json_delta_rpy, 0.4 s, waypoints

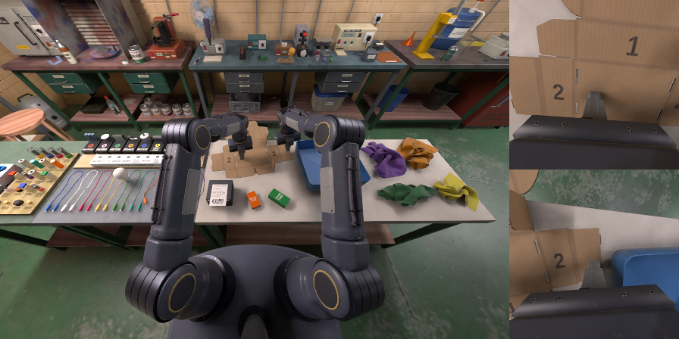R 649 -171 42, 10 -16 -98, 17 -97 18, 0. L 614 67 14, 2 -1 -100, 19 -98 1, 0. Base. Head 0 54. Camera 44 0 690, 59 0 -81, 0 -100 0

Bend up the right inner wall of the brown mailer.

{"right": {"position": {"x": 55.0, "y": -29.3, "z": -19.0}, "rotation": {"roll": -4.4, "pitch": -3.0, "yaw": 0.0}, "grip": 0.01}, "left": {"position": {"x": -4.8, "y": 0.7, "z": -18.9}, "rotation": {"roll": 0.2, "pitch": 0.8, "yaw": 0.0}}, "head": {"pan": -0.1, "tilt": 0.1}}
